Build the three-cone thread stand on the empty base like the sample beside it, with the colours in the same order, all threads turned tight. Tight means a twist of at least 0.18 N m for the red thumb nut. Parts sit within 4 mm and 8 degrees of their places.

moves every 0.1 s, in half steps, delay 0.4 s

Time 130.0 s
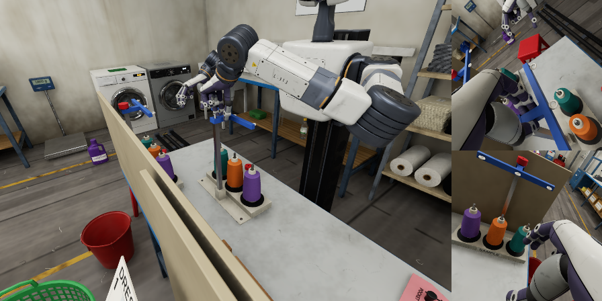C529 R461573483491594468410479461073t515503624i524591626m506591625r490540566l478539559e503536590 L495557407501600503555502416011t515469625i523443626m507443625r490457556l478458551e574542354

Lt500514500i500482500m500481500r500501503l500501503
Lt500509500m500486500r500502507l501502506
Lt500502500i500495500r500501504
Lr500500504l500500503
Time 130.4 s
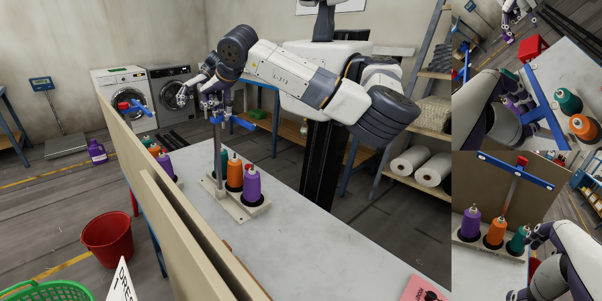C529 R461573483491594468410479461073t515503624i524591626m506591625r490540566l478539559e503536590 L495557407501600503555502416020t515473625i524438626m507439625r490457556l478458551e574542354

Lr500500502l500500502
Lr500500502l500500502
L500496500
L500478500r500500502e497478500
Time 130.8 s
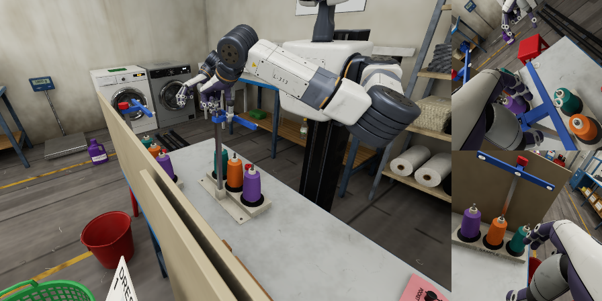C529 R461573483491594468410479461073t515503624i524591626m506591625r490540566l478539559e503536590 L495557407501600503555502416048t515485625i524422625m507422625r490459562l479461557e574542354

L501458501r500501501e494472503
L508450512499492501500r500501501e500470500
L519452529500486500500e506474497
L535464555500478500500e512470495
L545478575500474500500
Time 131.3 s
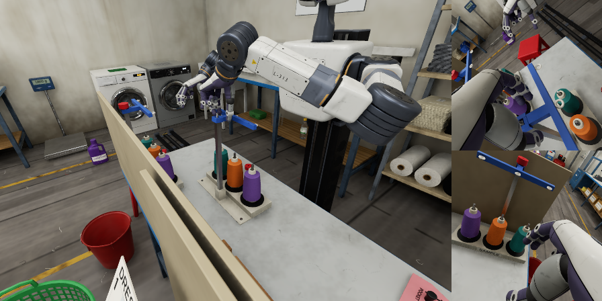C529 R461573483491594468410479461073t515503624i524591626m506591625r490540566l478539559e503536590 L495555407501600503555502416048t515484624i524422625m507422625r490459565l478461559e574540354

L551512584497468500500
L546544580497466500500
L541574571500466500500
L536590559501466499500
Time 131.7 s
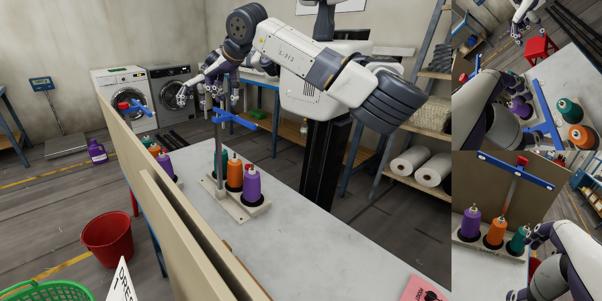C529 R461573483491594468410479461073t515503624i524591626m506591625r490540566l478539559e503536590 L500547414500600503563502423048t515484624i524422625m507422625r490460566l478461559e575535354

L532602549501468499500
L527604543500470500500
L524608541500470500500
L521608538500470500500e478546515
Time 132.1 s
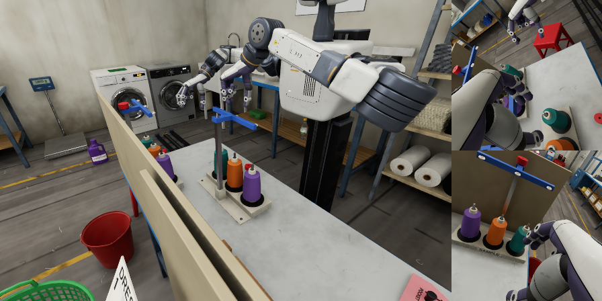C529 R461573483491594468410479461073t515503624i524591626m506591625r490540566l478539559e503536590 L508556429500600502579501439048t515484624i524422625m507422625r490460566l478461559e577533353

L520610533499470499500e474554519
L516610529497470500500e472564523
L514612527499470501500e476576525
L513614523500470500500e482582530
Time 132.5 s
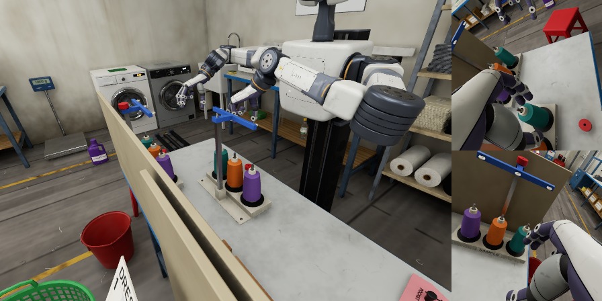C529 R461573483491594468410479461073t515503624i524591626m506591625r490540566l478539559e503536590 L514577438500600501590501457048t515484624i524422625m507422625r490460566l478461559e575541353

L511616517500470500500e489586532
L507614513499470501500e494584532
L505606509499476501500
L503596506499482499500
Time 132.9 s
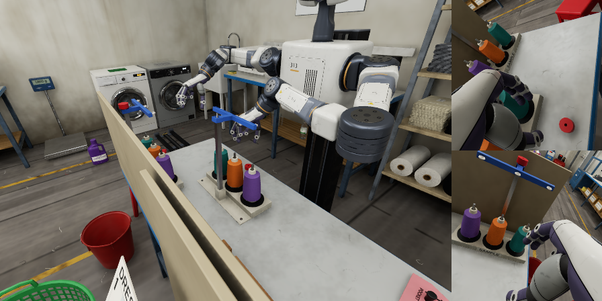C529 R461573483491594468410479461073t515503624i524591626m506591625r490540566l478539559e503536590 L517599443500600501597500476048t515484624i524422625m507422625r490460566l478461559e571553358

L500576500
L500552500
L500526500
L500510500
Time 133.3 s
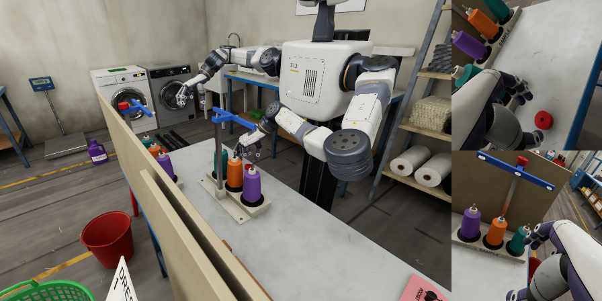C529 R461573483491594468410479461073t515503624i524591626m506591625r490540566l478539559e503536590 L518620446500600500600500494048t515484624i524422625m507422625r490460566l478461559e569569364

Lm499500500
L501502499500500500500
hold
hold
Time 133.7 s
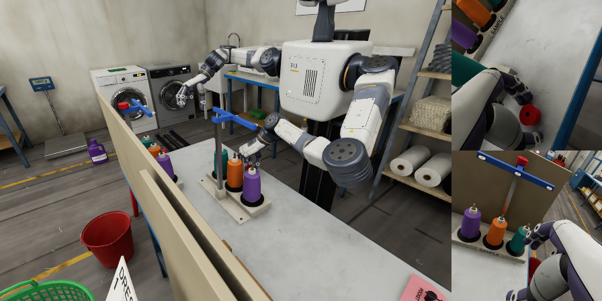C529 R461573483491594468410479461073t515503624i524591626m506591625r490540566l478539559e503536590 L519629446500600500600500496047t515484624i524422625m507422625r490460566l478461559e572576366

L500502500t500488500i500512500m500512500
hold
Lt500488500i500512500m500512500
Lt500495500
Lt500499500i500502500m500501500
Lt501493498i499502499m500501499
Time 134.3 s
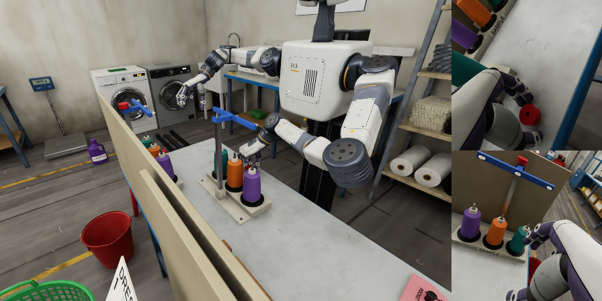C529 R461573483491594468410479461073t515503624i524591626m506591625r490540566l478539559e503536590 L519629446500600500600500496039t515481625i524427626m506427625r490460566l478461559e572576366

Lt501488497i499504499m500504498r500500497l501500498
Lt502484496i499506498m500506498
L499492499500498500500m500506498r500500497l501499497
L499472499500496500500t501485497i499507498m500507498r500500497e490484498
L499450499500488500500r500500497l500500498e481480504
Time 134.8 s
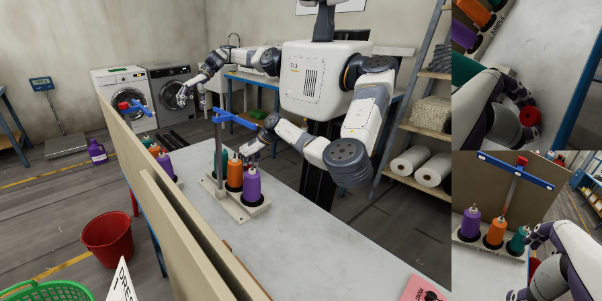C529 R461573483491594468410479461073t515503624i524591626m506591625r490540566l478539559e503536590 L519629446500600500600500496027t515477625i524435626m506434625r490460566l478461559e572576366

L500434500499476501500i499508498r500500497l500500498e471482510
L501428499500466500500e465488521
L500424497500460500500r500499497l500499498e461488525
L500424494500458500500e459488530
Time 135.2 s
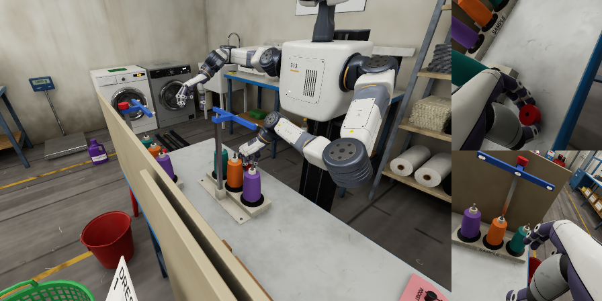C529 R461573483491594468410479461073t515503624i524591626m506591625r490540566l478539559e503536590 L519628446501600500600499498025t515474624i524435625m506435625r490460562l479460556e571576366

L499422493500458500500e453478532
L499424490499460499500i499507498r500499498l500499498e449456525
L500424489499460499500e448434521
L501426486499458499500e450406511
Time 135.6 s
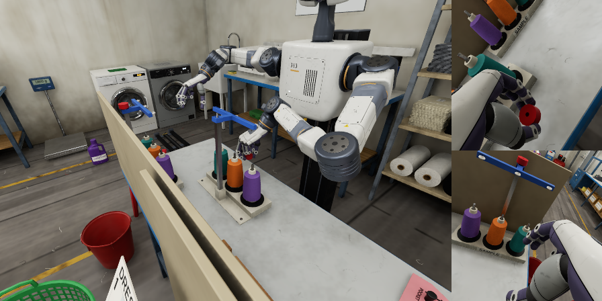C529 R461573483491594468410479461073t515503624i524591626m506591625r490540566l478539559e503536590 L519614445500600500598500518024t515474625i524435625m506435625r490460559l479460554e565573369

L501426483500458500500r499499499e457380507
L499428479500458500500e469364504
Re500500500 L500428476499460499500e483364505
L501430472499460499500e496378504
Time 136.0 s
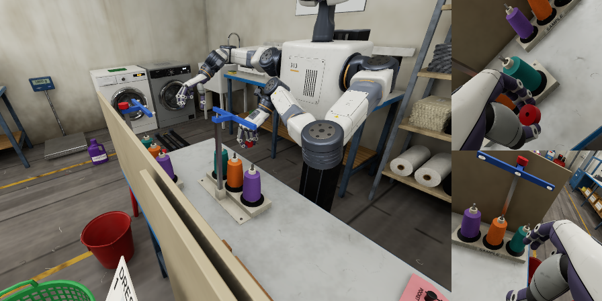C529 R461573483491594468410479461073t515503624i524591626m506591625r490540566l478539559e503536590 L519599444500600500590500544024t515474625i524435625m506435625r490458557l478458552e556565374

L503430468500458500500e508386500
L501434463500458500500e517402498
L500436459500458500500e524410497
L499438455499460499500e531414496
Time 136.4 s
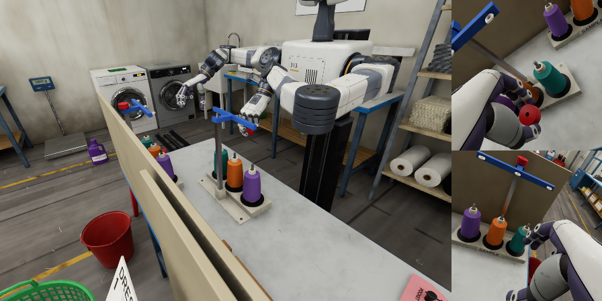C529 R461573483491594468410479461073t515503624i524591626m506591625r490540566l478539559e503536590 L519585440500600500574500568024t515474625i524435625m506435625r490458556l478458551e549541375

L498440453500460500500e538410497
L493442454500460500500e541410503
L489442456500458500500e542410510
L482446457499458499500e539416519
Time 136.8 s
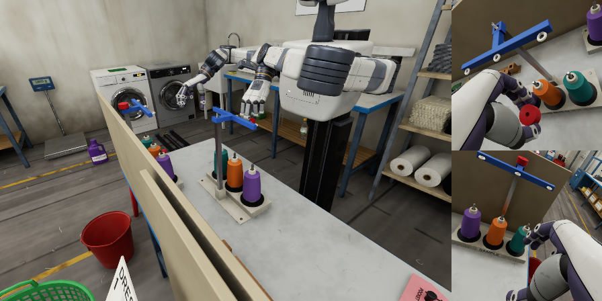C529 R461573483491594468410479461073t515503624i524591626m506591625r490540566l478539559e503536590 L519572433500600500552500586024t515474625i524435625m506435625r490458556l478458551e552520375

L478450458499460499500e534424525
L469452461500460500500e527430532
L461456460500458500500e520438539
L452462463500458500500e508446550
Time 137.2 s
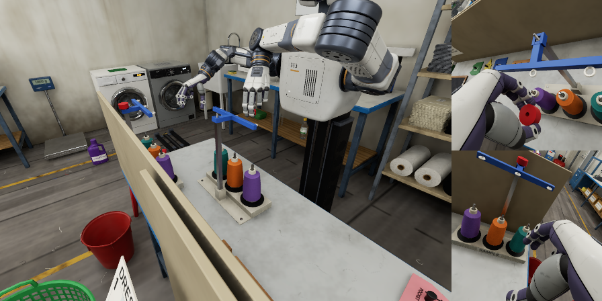C529 R461573483491594468410479461073t515503624i524591626m506591625r490540566l478539559e503536590 L518560424500600500526500597024t515474625i524435625m506435625r490458556l478458551e560503375

L445468464500460500500e495454559
L440472468500460500500e486464565
L439478469499460501500e475480564
L446486474499462501500e465500551
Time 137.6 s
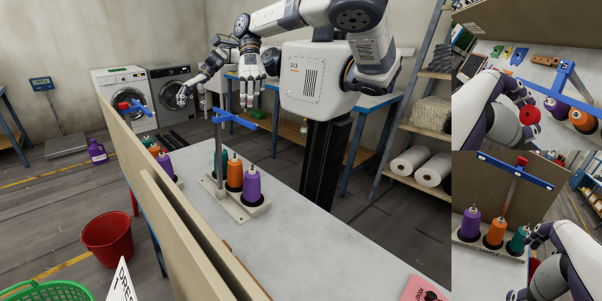C529 R461573483491594468410479461073t515503624i524591626m506591625r490540566l478539559e503536590 L512550416500600500498500600024t515474625i524435625m506435625r490458556l478458551e566489381

L457498480499466501500t500486496r500499500e465514533
L474512486500474500500
L488524492500486500500
L497522497500494500500
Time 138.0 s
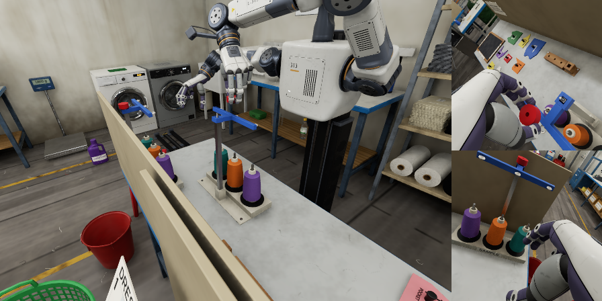C529 R461573483491594468410479461073t515503624i524591626m506591625r490540566l478539559e503536590 L501545409500600500470500595024t515474625i524435625m506435625r490458556l478458551e563482393

hold
L501504501
hold
hold
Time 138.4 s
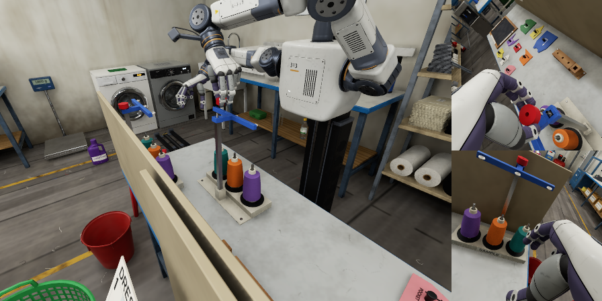C529 R461573483491594468410479461073t515503624i524591626m506591625r490540566l478539559e503536590 L495546406500600500454500589024t514474624i524435625m506435625r490457556l478458551e558485397

L490500493
L482500487e490516493
L481504485e488524490
L483508488e489522488
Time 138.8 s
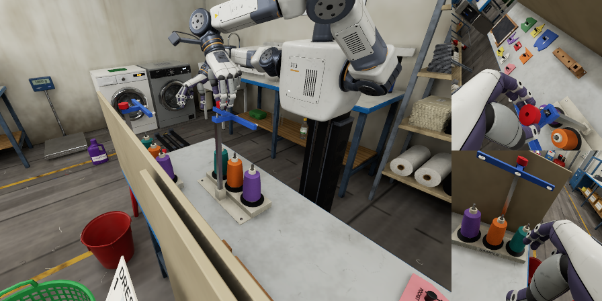C529 R461573483491594468410479461073t515503624i524591626m506591625r490540566l478539559e503536590 L495548406500600500453500588024t514474624i524435625m506435625r490457556l478458551e557486397

L490510493e493514493
L497508497
L501512501
L501514501
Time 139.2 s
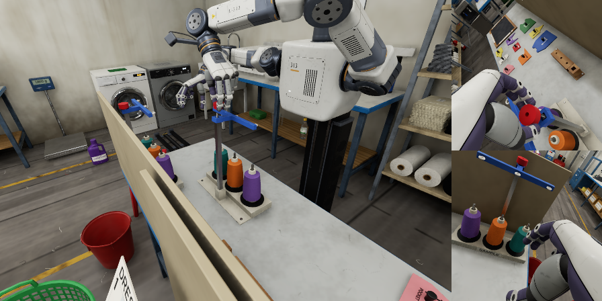C529 R461573483491594468410479461073t515503624i524591626m506591625r490540566l478539559e503536590 L492548404500600500453500588024t514474624i524435625m506435625r490457556l478458551e555488396

L500516500
L499516499
L499512499
hold
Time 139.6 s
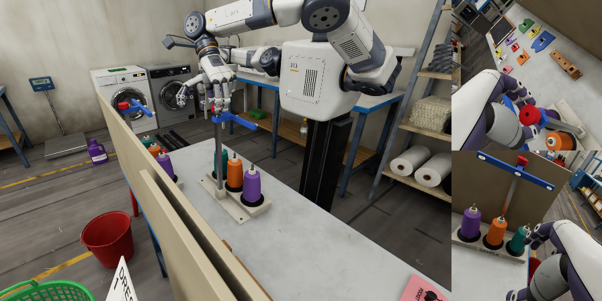C529 R461573483491594468410479461073t515503624i524591626m506591625r490540566l478539559e503536590 L491550403500600500453500588024t514474624i524435625m506435625r490457556l478458551e554490395

hold
L494502497
L489502494500508500500
L490502495500544500500
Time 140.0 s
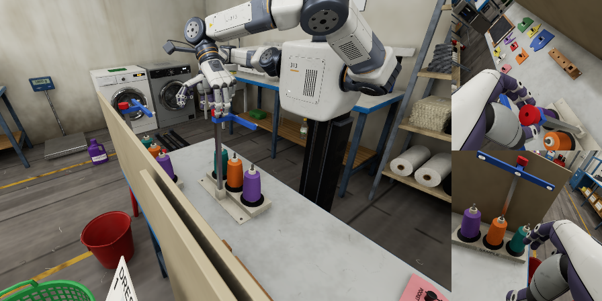C529 R461573483491594468410479461073t515503624i524591626m506591625r490540566l478539559e503536590 L491553403500600500453500588024t514474624i524435625m506435625r490457556l478458551e554491394

L496502498500584500500
L501502499500610500500e562474443
L501502499501616501500
L500502500501616501500
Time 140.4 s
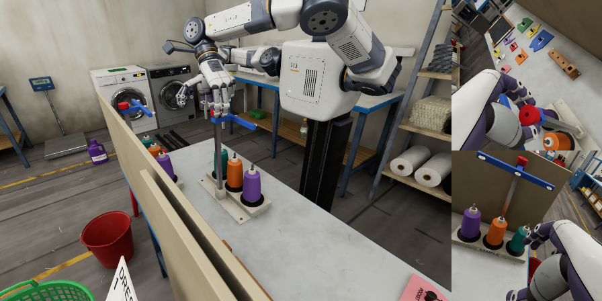C529 R461573483491594468410479461073t515503624i524591626m506591625r490540566l478539559e503536590 L490553403500600500454500589024t514474624i524435625m506435625r490457556l478458551e553492394

L500502500500616500500e574510415
L500502500500616500500
L503502500500616500500e573538417
L501502499501618501500
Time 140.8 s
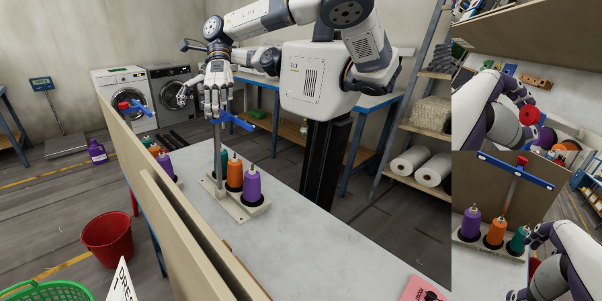C529 R462573483491594468410479461073t515503624i524591626m506591625r490540566l478539559e503536591 L490553402500600500516500599024t515474624i524435625m506435625r490457556l478458551e563488385

L501502499501618501500
L500502497501612501500e539572439
L499502499500604500500
L499502499500602500500
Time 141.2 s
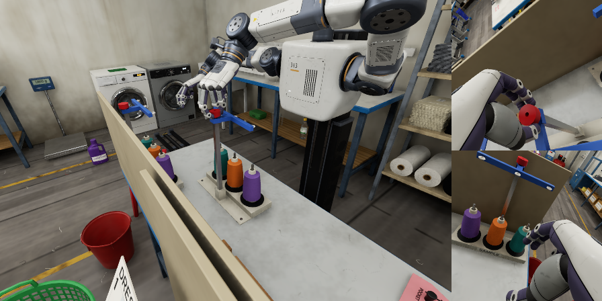C529 R461573483491594468410479461073t515503624i524591626m506591625r490540566l478539559e503536591 L490553403501600500581500559024t515474624i524435625m506435625r490457556l478458551e577492368

L499502499501600499500
L500502497501604499500
L499502499501610499500
L499502499501614501500
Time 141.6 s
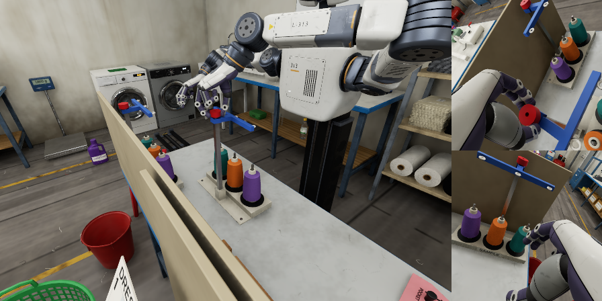C529 R462573483491594468410479461073t515503624i524591626m506591625r490540566l478539559e503536591 L490553402500600499599500488024t515474624i524435625m506435625r490457556l478458551e585505356

L499502501500616500500e415538541
L499502501500618500500
L499502501499618499500e401510573
L499502501501596499500t501486497m500508497
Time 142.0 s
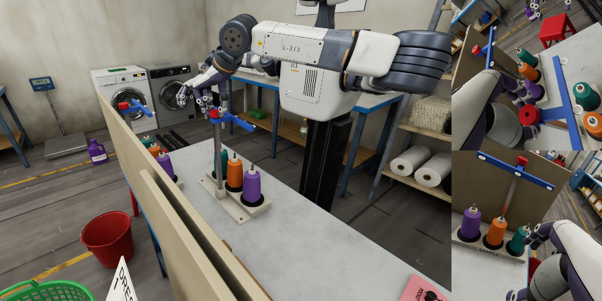C529 R461573483491594468410479461073t515503624i524591626m506591625r490540566l478539559e503536590 L490553402500600499568499427024t515474624i524435625m506435625r490457556l478458551e579519354

L500502500499556499500
L501502499499520499500
hold
hold
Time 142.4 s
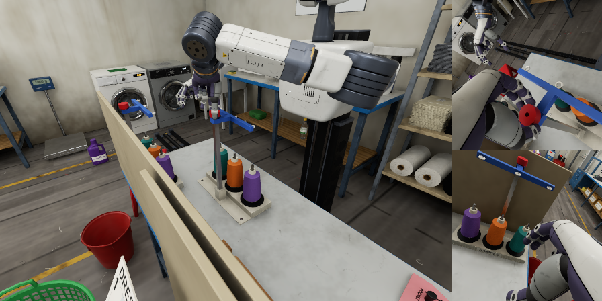C529 R461573483491594468410479461073t515503624i524591626m506591625r490540566l478539559e503536590 L490553402499600500497500400024t515474624i524435625m506435625r490457556l478458551e562525364

L499502499499502499500t500489498i499506499m500506498
L499502499499504499500t500496499i500502499m500502499
Lt500501500i500499500m500499500
L499502499499496501500t500503500i500497500m500497500
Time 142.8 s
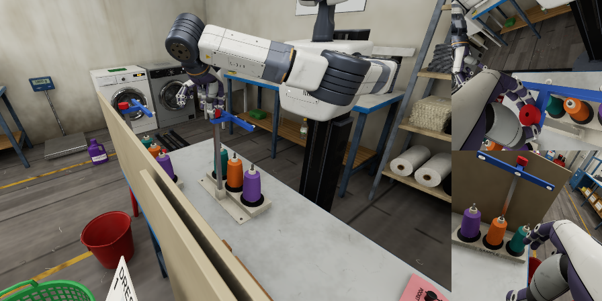C529 R462573483491594468410479461073t515503624i524591626m506591625r490540566l478539559e503536590 L490553402500600501473501404024t515474624i524435625m506435625r490457556l478458551e556525369

L500502500499460501500t500505500i500495500m500495500e535496467
L501502499500418500500t500511500i500488500m500487500r500500503l500500502
L503500497500394500500t500508500m500489500r500501504l501502505e590490430
L504498499501386501500t500504500m500493500r500504505l500501503
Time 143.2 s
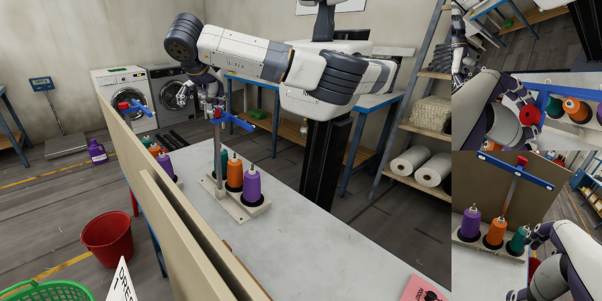C529 R461573483491594468410479461073t515503624i524591626m506591625r490540566l478539559e503536590 L490553402500600500471500404026t516475625i524434625m506435625r490457556l478458551e555525370

L503498503501386501500i499498500r500502505l501502505
L501498504501386501500r500500504e581456466
L500498503501390501500r500499503
L501498501500398503500r500500502l500500502e554418502
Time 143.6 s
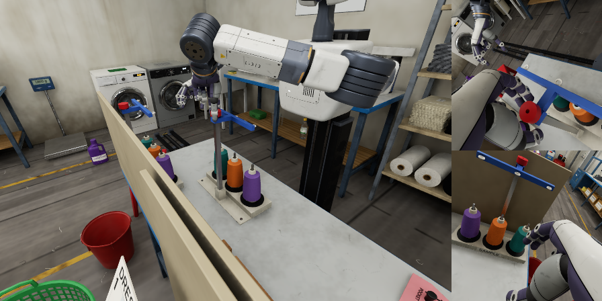C529 R461573483491594468410479461073t515503624i524591626m506591625r490540566l478539559e503536591 L490554402501600499515499401045t515484625i524424625m506424625r490457558l478459553e566524361

L501498501501402501500r500500502
L500498503501402501500r500500502
L498500504501400501500r500500501
L499500501500394500500e478422553
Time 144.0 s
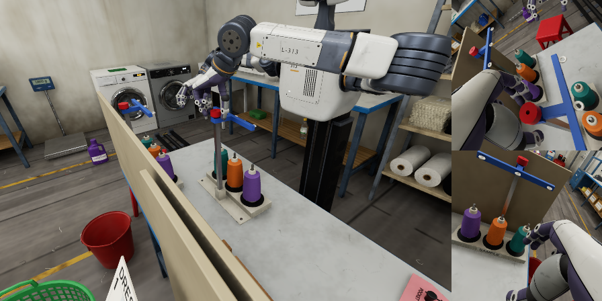C529 R461573483491594468410479461073t515503624i524591626m506591625r490540566l478539559e503536591 L490553402501600499579499439047t515484625i523422625m506422625r490459564l479461558e581517354

L499500501500390500500
L499498501500388500500
L499500501500386500500e436448584
L499500499500384500500
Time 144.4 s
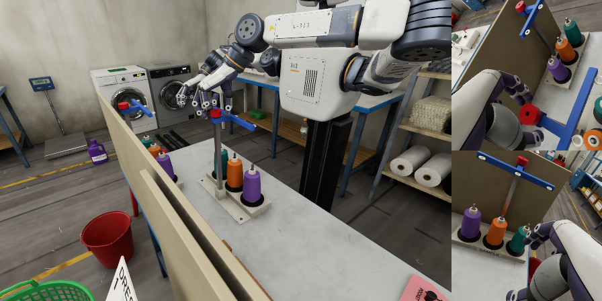C529 R461573483491594468410479461073t515503624i524591626m506591625r490540566l478539559e503536590 L490553403500600500600500500047t515484625i523422625m506422625r490459566l478461559e585502358

L500500500499386499500
L500500503500386497500e426490585
L500502503500384497500
L500500503501386499500
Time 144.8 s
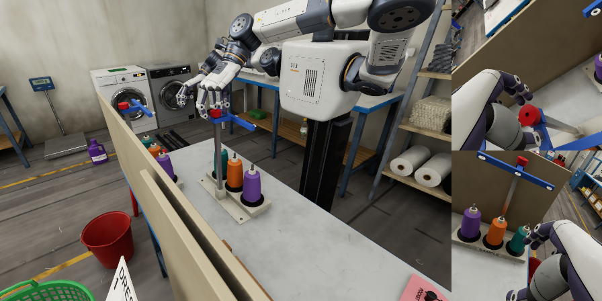C529 R461573483491594468410479461073t515503624i524591626m506591625r490540566l478539559e503536590 L490553403500600501574500568047t515484625i523422625m506422625r490459566l478460559e576489372

L500502503501404499500
L499500501500444500500
L500500500499478499500e488504517
hold
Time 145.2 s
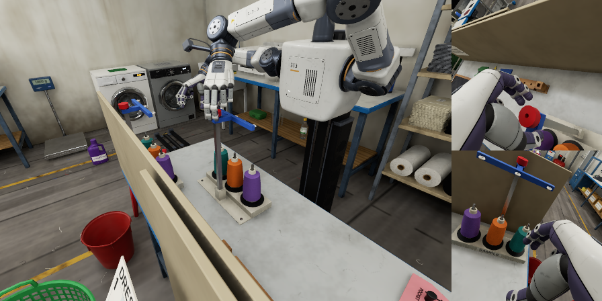C529 R461573483491594468410479461073t515503624i524591626m506591625r490540566l478539559e503536590 L490553402500600500505500600047t515484625i523422625m506422625r490459566l478460559e562486388

hold
L503500503t500496500i500503500m500503500
L503502503t500488500i500512500m500512500
L503500503t500488500
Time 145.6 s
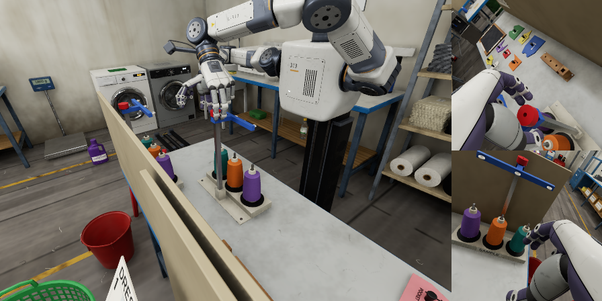C529 R461573483491594468410479461073t515503624i524591626m506591625r490540566l478539559e503536590 L490553403500600500461500592047t515484625i523422625m506422625r490459566l478460559e555490394

Lt500489500i500511500m500511500
Lt500495499i500502500m500502500
Lt501488496i499504498m500503498r500500497l501500498
Lt501481493i499507497m500506496
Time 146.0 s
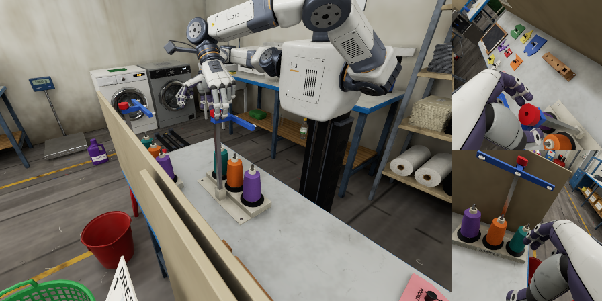C529 R461573483491594468410479461073t515503624i524591626m506591625r490540566l478539559e503536590 L490553403500600500461500592040t515480625i523426625m506426625r490459566l478460559e555489395

Li499509497m500507496r500500497l501500497
Lt501482495i499511497m500509497r500500497
Ll501500498
L497498497r500500497l500500498
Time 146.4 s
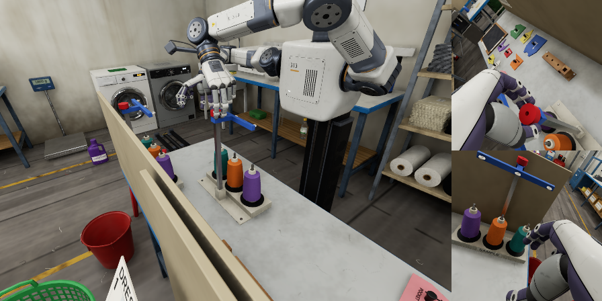C529 R461573483491594468410479461073t515503624i524591626m506591625r490540566l478539559e503536590 L491553403500600500461500592026t515473625i524432626m506433625r490459565l478461559e555489395

L493498495501508501500r500500497l500500498
L496500496501542501500
L499500499500582500500r500499497l500499498e547478459
L503498500500606500500
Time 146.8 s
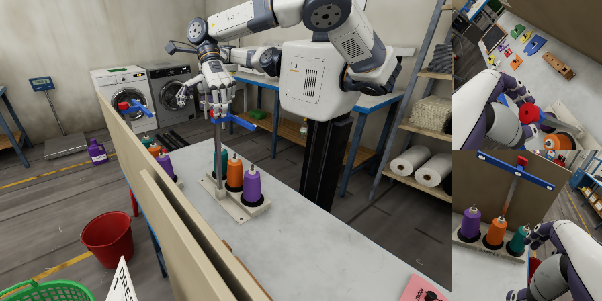C529 R461573483491594468410479461073t515503624i524591626m506591625r490540566l478539559e503536590 L491553403500600500461500592024t515472624i524432625m506433625r490460561l479460556e555489395

L503498500500614500500
L501500499500612500500r500499498l500499498e571500421
L499500499500612500500
L500500500500610500500e571526418
